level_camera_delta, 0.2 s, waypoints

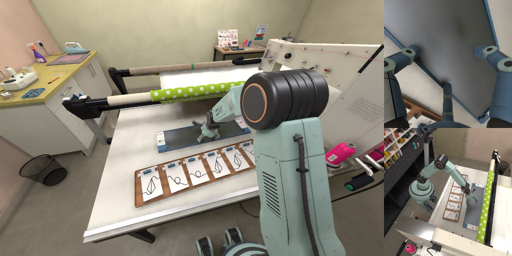R 88 596 552, -9 91 41, 74 -21 64, 94, tips 0 -57 147, 46 27 147, -48 26 147. Base. Head -14 44. Camera 630, 0 70 72, 100 0 0

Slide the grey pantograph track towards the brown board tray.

R498484508500501501479t500511500i490494500m511495500 B500500500
